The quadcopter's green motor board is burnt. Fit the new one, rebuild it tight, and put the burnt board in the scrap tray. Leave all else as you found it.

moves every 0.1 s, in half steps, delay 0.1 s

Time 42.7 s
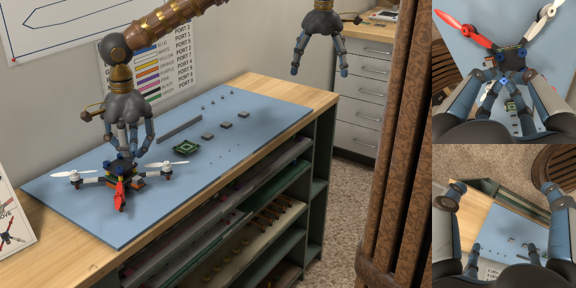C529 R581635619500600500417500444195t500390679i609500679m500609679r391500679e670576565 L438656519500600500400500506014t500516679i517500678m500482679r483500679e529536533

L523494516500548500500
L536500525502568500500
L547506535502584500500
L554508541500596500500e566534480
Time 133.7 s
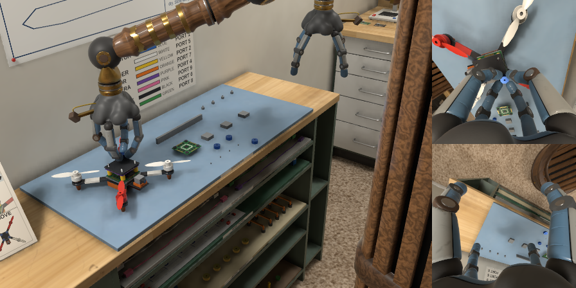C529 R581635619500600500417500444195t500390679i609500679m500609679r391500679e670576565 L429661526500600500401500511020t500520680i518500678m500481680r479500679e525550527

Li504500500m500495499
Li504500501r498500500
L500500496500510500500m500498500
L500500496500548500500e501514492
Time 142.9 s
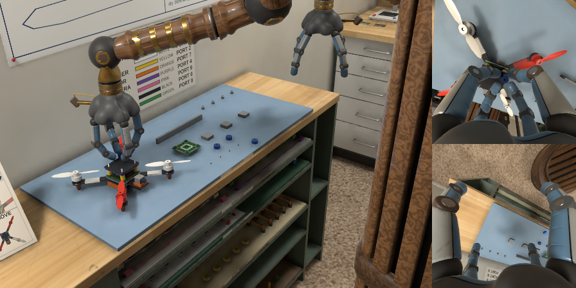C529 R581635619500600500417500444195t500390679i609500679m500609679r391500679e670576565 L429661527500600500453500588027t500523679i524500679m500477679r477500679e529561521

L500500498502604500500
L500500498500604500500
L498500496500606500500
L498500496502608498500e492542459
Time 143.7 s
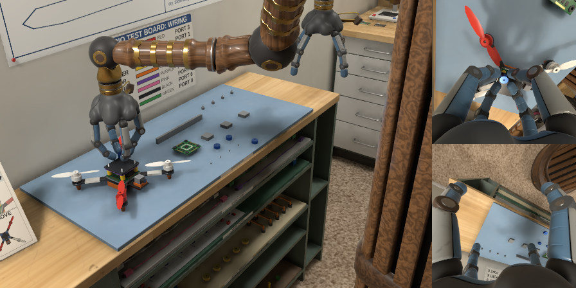C529 R581635619500600500417500444195t500390679i609500679m500609679r391500679e670576565 L429661527500600500590500543028t500524679i524500679m500477679r476500679e530582502

L498502496502608498500
L498500498502608500500
L498500496502608500500e480528456
L498500496502608500500
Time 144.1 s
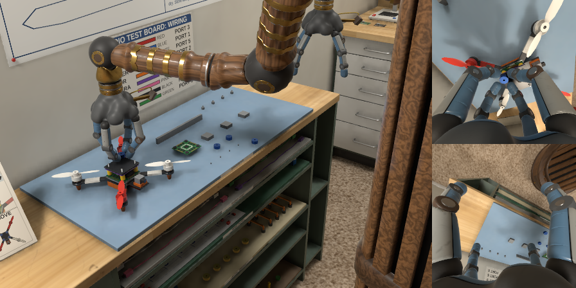C529 R581635619500600500417500444195t500390679i609500679m500609679r391500679e670576565 L429661527500600500588500453028t500524679i524500679m500477679r476500679e526592488

L500500498502608500500
L500500496500608500500e475520464
L500498496500608498500
L500498498502606498500
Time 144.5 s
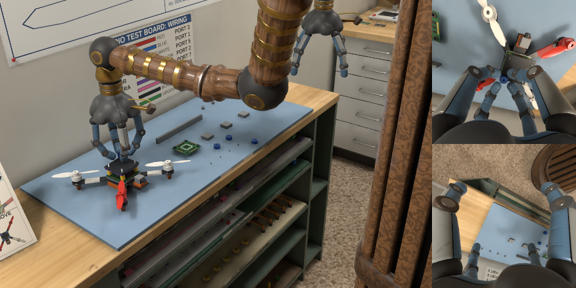C529 R581635619500600500417500444195t500390679i609500679m500609679r391500679e670576565 L429661527500600499535500406028t500524679i524500679m500477679r476500679e523596481

L498500498502604500500e480512474
L498500496502602500500
L500500498502602500500
L500500496502604500500
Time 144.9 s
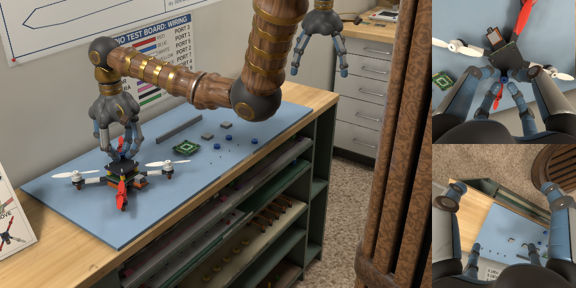C529 R581635619500600500417500444195t500390679i609500679m500609679r391500679e670576565 L429661527500600500457500410028t500524679i524500679m500477679r476500679e519599474

L500498496502604500500e485502487
L498498496502602500500
L498500498500600500500
L500500498500598500500
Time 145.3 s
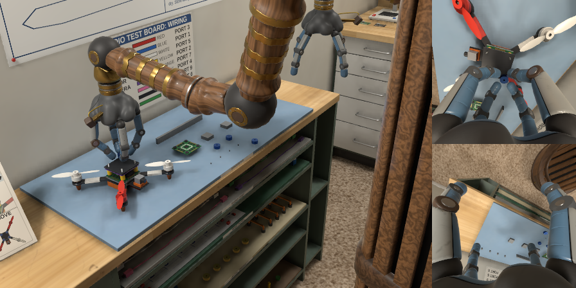C529 R581635619500600500417500444195t500390679i609500679m500609679r391500679e670576565 L429661527500600500403500475028t500524679i524500679m500477679r476500679e515601468

L500498498502598500500
L500500496502596500500t500498500i499500500m500501500r501500500e491502493
L500500496502570500500t500495500i496500500m500505500r505500500
L500498498502534500500t500495500
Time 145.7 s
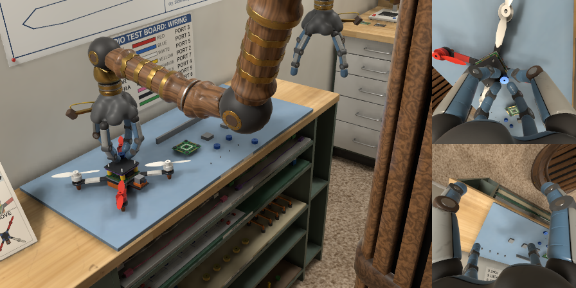C529 R581635619500600500417500444195t500390679i609500679m500609679r391500679e670576565 L429661527500600500409500541025t500522679i523500679m500478679r477500679e513602465

L500498498500510500500t500494500i495500500m500506500r505500500
Lt500494500i495500500m500506500r505500500
Lt500500499i495500500m500506499r505500500
Li495500500m500501499r501500500
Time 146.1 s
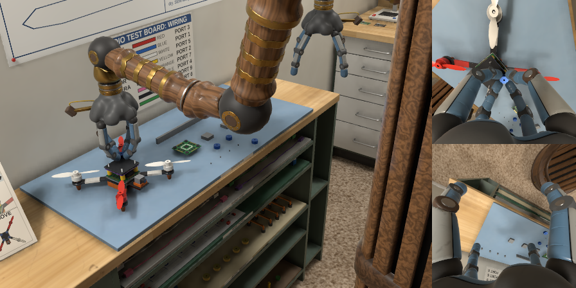C529 R581635619500600500417500444195t500390679i609500679m500609679r391500679e670576565 L429661527500600500411500545016t500518680i518500679m500482680r482500680e513602465

Lt500494497i496500497m500506496r504500497
Lt500490497i492499495m500509495r509500495
Lt500489495i490500493m500512493r512500493
L500498498500470500500t500490495m500512494r511500494
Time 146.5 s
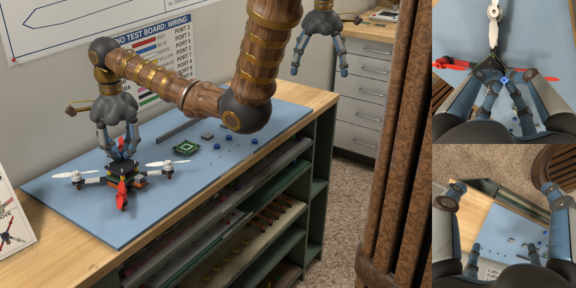C529 R581635619500600500417500444195t500390679i609500679m500609679r391500679e670576565 L429661527500600500410500545015t500517679i517500679m500483679r483499679e513602465

L500500498500430500500
L500500498500408500500i490500494m500513493r511502494
L500498498500402500500i489500494e510494523
L500500498500402500500m499514493
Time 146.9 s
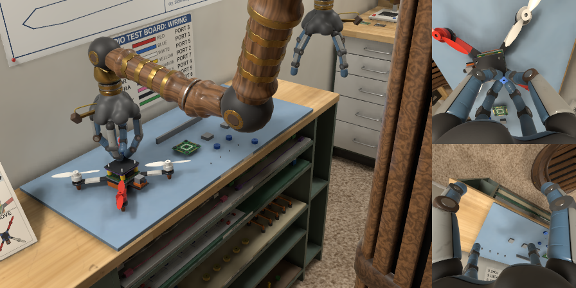C529 R581635619500600500417500444195t500390679i609500679m500609679r391500679e670576565 L429661527500600500400500493014t500517679i517500678m501483679r483499678e514602466

L500500498500402500500
L500498498500400500500e509488529
L500500498500398498500
L500500498500398498500
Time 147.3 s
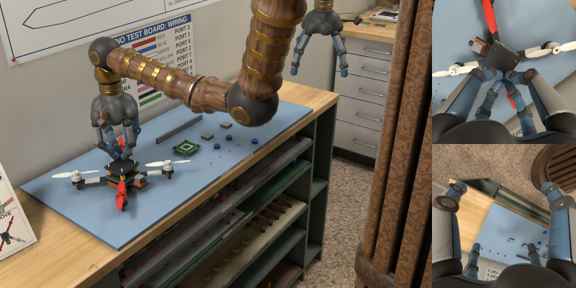C529 R581635619500600500417500444195t500390679i609500679m500609679r391500679e670576565 L429661527500600501440501420014t500517679i517501678m500483679r483499678e517600472

L498498498498398500500e511488535
L498500498498398500500
L498500498500398500500
L498498498500396500500e514480541
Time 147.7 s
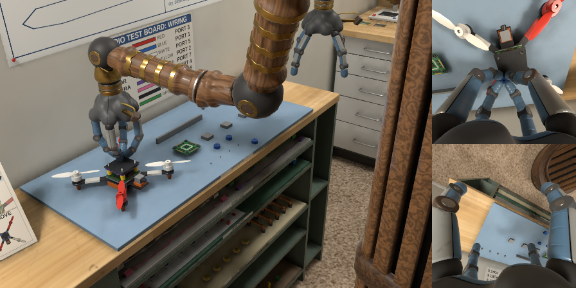C529 R581635619500600500417500444195t500390679i609500679m500609679r391500679e670576565 L429661527500600500514500401014t500517679i517501678m500483679r483499678e520598477

L498498498500394500500
L500500498500394500500i489499494m498513493e516472548
L498498498500392500500
L498498498500392498500
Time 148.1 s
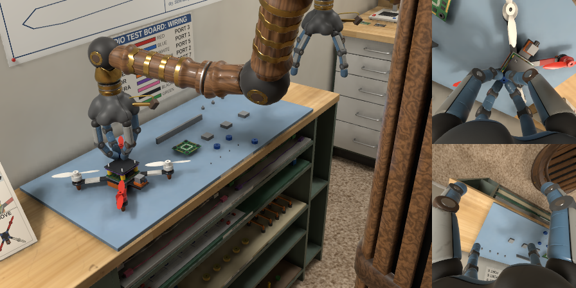C529 R581635619500600500417500444195t500390679i609500679m500609679r391500679e670576565 L429661527500600501581500442014t500517679i517501678m500483679r483499678e525593487

L498500496498392498500e513466555
L498500496498392500500
L500498496498392500500
L498498496498392500500e509456553
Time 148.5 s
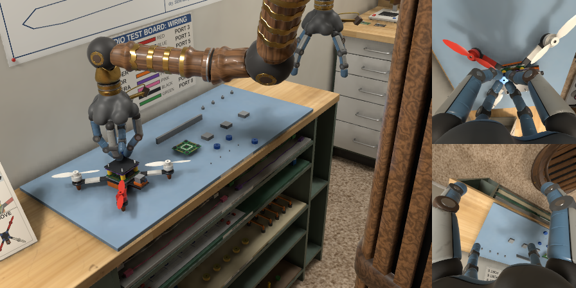C529 R581635619500600500417500444195t500390679i609500679m500609679r391500679e670576565 L429661527501600501598499520014t500517679i517500678m500483679r483499678e528586498

L498500496500392500500
L500500496500392500500
L501498494498392500500e501450550
L500498496498392500500
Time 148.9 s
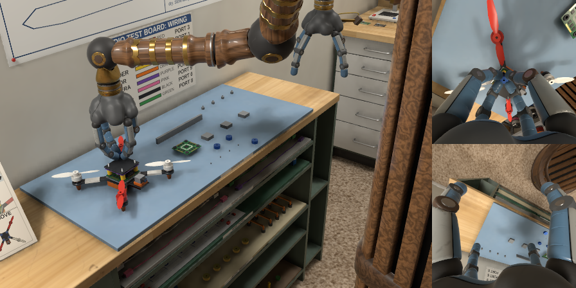C529 R581635619500600500417500444195t500390679i609500679m500609679r391500679e670576565 L429661527501600501560499580014t500517679i517501678m500484679r483499678e530578506

L500500496498394500500
L500498496498396500500
L500498496498396500500
L500500496498398500500
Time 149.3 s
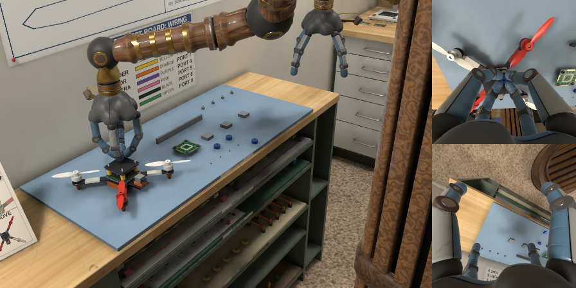C529 R581635619500600500417500444195t500390679i609500679m500609679r391500679e670576565 L429661527501600501474499596014t500517679i517501678m500484679r483500678e529565517

L502500496498398500500e487450533
L502498496498396500500
L500500496498396500500
L500500498500398500500
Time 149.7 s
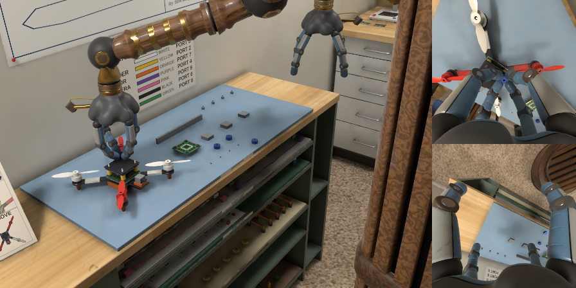C529 R581635619500600500417500444195t500390679i609500679m500609679r391500679e670576565 L429661527501600501418500558014t500517679i517501678m500484679r483500678e527557523

L500498498500416500500t500494497i494499497m499507496r506501497
L500498498498454500500t500499500i499500500m500501500r501500500
L500498498498484500500t500501500i501500500m500499500r499500500
Lt500502500i502500500m500499500r499500500
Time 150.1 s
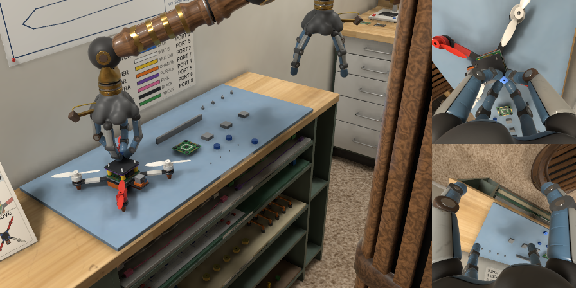C529 R581635619500600500417500444195t500390679i609500679m500609679r391500679e670576565 L429661527500600500401500511017t500518680i518501679m500482680r482499679e525550527

L500498496t500502499i502500499m500498499r498500499
Lt500502499i503500499m500497499r498500499
Lt500505499i505500500m500494500r494500500
Lt500504500i503500501
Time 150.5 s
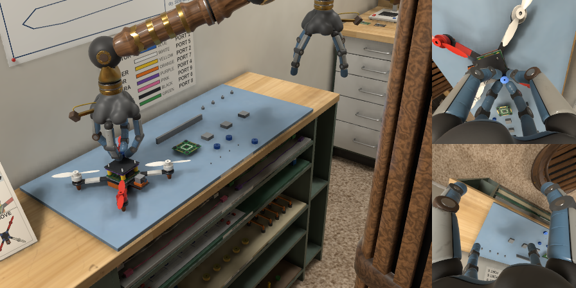C529 R581635619500600500417500444195t500390679i609500679m500609679r391500679e670576565 L429661527500600500401500511023t500522679i521501678m500479678r479500678e525550527

Li502499501r497500501
L498500498502526500500m500499500
L498500498502568500500
L500500496500596500500t500499500e508536481
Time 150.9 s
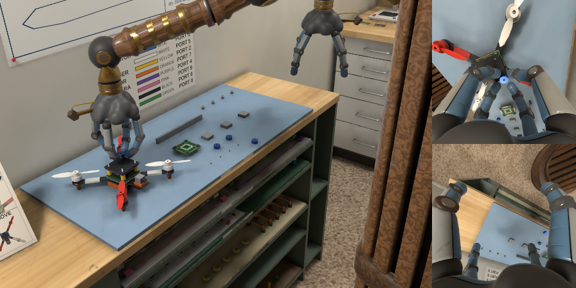C529 R581635619500600500417500444195t500390679i609500679m500609679r391500679e670576565 L429661527500600500403500526029t500524679i523500679m500476679r476500679e526551526

L500500496500604500500
L500500498500604500500
L500500498502602500500
L500500498502602500500
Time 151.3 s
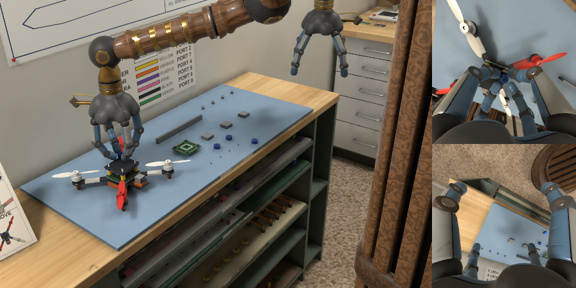C529 R581635619500600500417500444195t500390679i609500679m500609679r391500679e670576565 L429661527500600500450500586028t500523679i523500679m500476679r476500679e529560521

L498500496502604500500
L498500496502604500500
L498500496502604500500e495542465
L498500498502606498500
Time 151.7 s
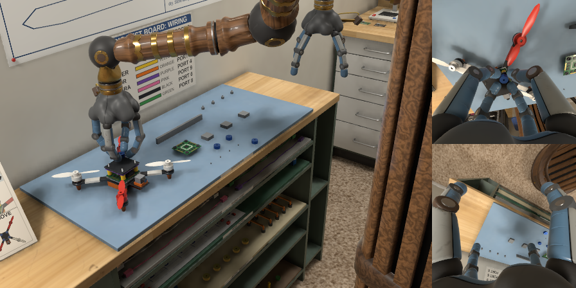C529 R581635619500600500417500444195t500390679i609500679m500609679r391500679e670576565 L429661527500600500536500593028t500523679i523500679m500476679r476500679e531573511

L500500498500608498500
L500500496500608500500
L500500496502608500500
L498500496502608498500e484538454
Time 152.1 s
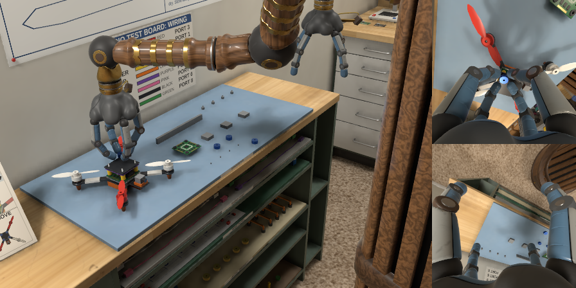C529 R581635619500600500417500444195t500390679i609500679m500609679r391500679e670576565 L429661527500600499589500546028t500523679i523500679m500476679r476500679e530581503

L498500496502608498500
L498500498502608500500
L498502496502608500500e480530456
L498500496502608498500
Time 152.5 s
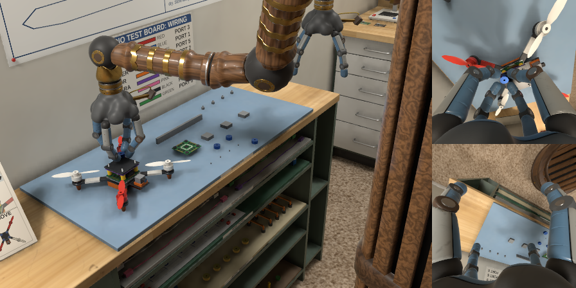C529 R581635619500600500417500444195t500390679i609500679m500609679r391500679e670576565 L429661527500600499594500466028t500523679i523500679m500476679r476500679e527590491

L498500496502606498500
L500500496502606500500e477520462
L500500496502608500500
L500498498502608500500
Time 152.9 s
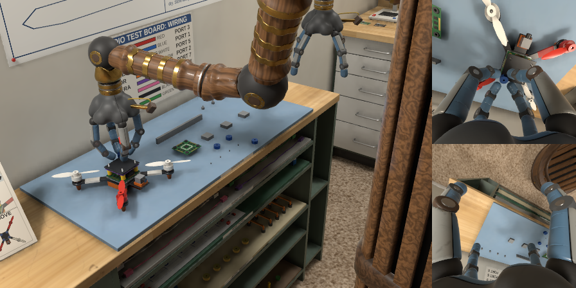C529 R581635619500600500417500444195t500390679i609500679m500609679r391500679e670576565 L429661527500600500529500404028t500523679i523500679m500476679r476500679e522597480

L498500498502606500500e478512474
L498500498502604500500
L500500496500602500500
L500498496500602500500
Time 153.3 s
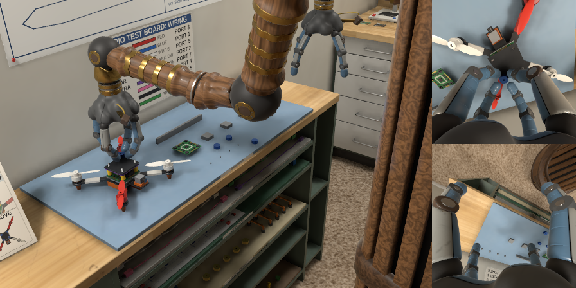C529 R581635619500600500417500444195t500390679i609500679m500609679r391500679e670576565 L429661527500600500461500408028t500523679i523500679m500476679r476500679e519599474

L500500496502602500500e485504487
L500500498502602500500
L498498496502602500500
L498498496502600500500
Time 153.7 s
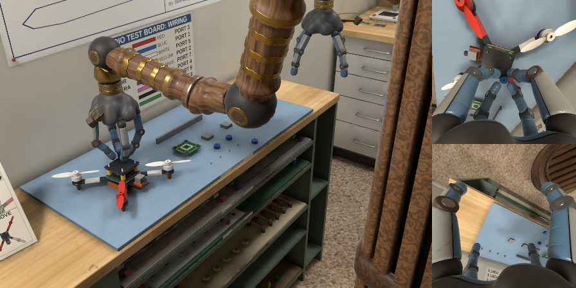C529 R581635619500600500417500444195t500390679i609500679m500609679r391500679e670576565 L429661527500600500404500472028t500523679i523500679m500476679r476500679e515601468

L500500498500598500500
L500500498500598500500e490500495
L500500496502576500500t500494500i496500500m500505500r505500500
L500498498502540500500
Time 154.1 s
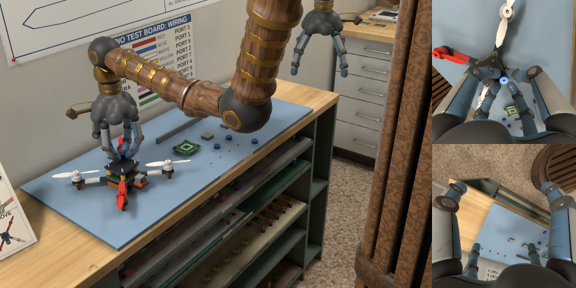C529 R581635619500600500417500444195t500390679i609500679m500609679r391500679e670576565 L429661527500600500406500535027t500523679i523500679m500476679r476500679e513602466

L500498498500514500500t500494500i495500500m500505500r506500500
Lt500499500i495500500m500506500r506500500
Lt500500499i495500500m500503500r506500500
Lt500496498i497500498m500504498r504500498
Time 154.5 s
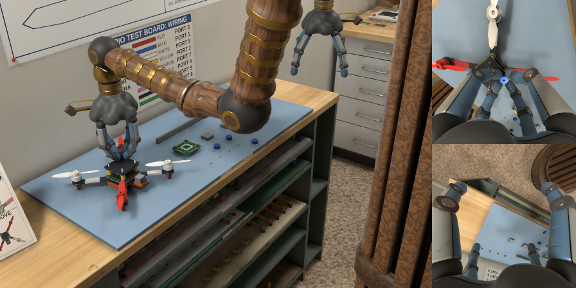C529 R581635619500600500417500444195t500390679i609500679m500609679r391500679e670576565 L429661527500600500411500545019t500519680i519500680m500481680r481500681e512602465

Lt500492496i493500495m500507495r508500494
Lt500489495i489500493m500512493r512500492
Li488500493m500512493
L500498496502478500500
